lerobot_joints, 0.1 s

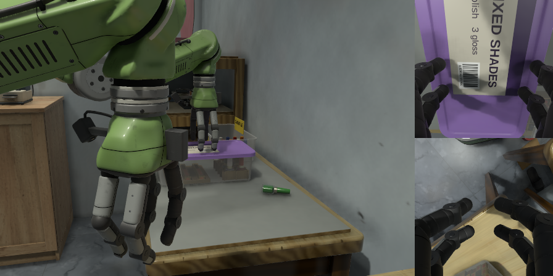R joints -24 -41 87 61 128 137 72, 389 -58 134, -1 0 -100, 17 99 0, 24, tips 18 -20 147, 18 20 147, -18 20 146, -18 -20 146. L joints 50 -21 67 64 56 -143 -58, 327 494 118, 0 0 -100, -44 90 0, 97, tips 18 61 149, 18 -52 150, -18 -52 150, -18 52 150. Torso joints 693. Base. Camera 533 -370 337, -21 95 -23, 97 22 1
{"right_j1.pos": -24.1, "right_j2.pos": -40.9, "right_j3.pos": 87.5, "right_j4.pos": 60.6, "right_j5.pos": 128.4, "right_j6.pos": 137.1, "right_j7.pos": 72.0, "right_grip.pos": 19, "right_thumb_x.pos": 18.4, "right_thumb_y.pos": -20.1, "right_thumb_z.pos": 146.8, "right_index_x.pos": 18.4, "right_index_y.pos": 19.8, "right_index_z.pos": 146.5, "right_middle_x.pos": -18.4, "right_middle_y.pos": 20.0, "right_middle_z.pos": 146.3, "right_ring_x.pos": -18.4, "right_ring_y.pos": -20.0, "right_ring_z.pos": 146.3, "left_j1.pos": 50.3, "left_j2.pos": -20.9, "left_j3.pos": 66.9, "left_j4.pos": 64.1, "left_j5.pos": 56.0, "left_j6.pos": -142.6, "left_j7.pos": -58.4, "left_grip.pos": 77, "left_thumb_x.pos": 18.4, "left_thumb_y.pos": 60.6, "left_thumb_z.pos": 149.4, "left_index_x.pos": 18.4, "left_index_y.pos": -52.3, "left_index_z.pos": 149.8, "left_middle_x.pos": -18.4, "left_middle_y.pos": -52.3, "left_middle_z.pos": 149.8, "left_ring_x.pos": -18.4, "left_ring_y.pos": 52.3, "left_ring_z.pos": 149.6, "t1.pos": 692.7, "forward.pos": 0.0, "left.pos": 0.0, "turn_left.pos": 0.0}

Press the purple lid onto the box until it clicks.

{"right_j1.pos": -24.1, "right_j2.pos": -40.9, "right_j3.pos": 87.5, "right_j4.pos": 60.6, "right_j5.pos": 128.3, "right_j6.pos": 137.1, "right_j7.pos": 72.0, "right_grip.pos": 19, "right_thumb_x.pos": 18.4, "right_thumb_y.pos": -20.2, "right_thumb_z.pos": 146.8, "right_index_x.pos": 18.4, "right_index_y.pos": 20.2, "right_index_z.pos": 147.0, "right_middle_x.pos": -18.4, "right_middle_y.pos": 20.3, "right_middle_z.pos": 146.4, "right_ring_x.pos": -18.4, "right_ring_y.pos": -20.3, "right_ring_z.pos": 146.4, "left_j1.pos": 50.3, "left_j2.pos": -20.6, "left_j3.pos": 66.3, "left_j4.pos": 64.1, "left_j5.pos": 55.6, "left_j6.pos": -142.1, "left_j7.pos": -58.8, "left_grip.pos": 90, "left_thumb_x.pos": 18.4, "left_thumb_y.pos": 66.7, "left_thumb_z.pos": 147.0, "left_index_x.pos": 18.4, "left_index_y.pos": -67.0, "left_index_z.pos": 146.8, "left_middle_x.pos": -18.4, "left_middle_y.pos": -67.0, "left_middle_z.pos": 146.8, "left_ring_x.pos": -18.4, "left_ring_y.pos": 67.2, "left_ring_z.pos": 146.7, "t1.pos": 692.7, "forward.pos": 0.1, "left.pos": 0.0, "turn_left.pos": 0.0}
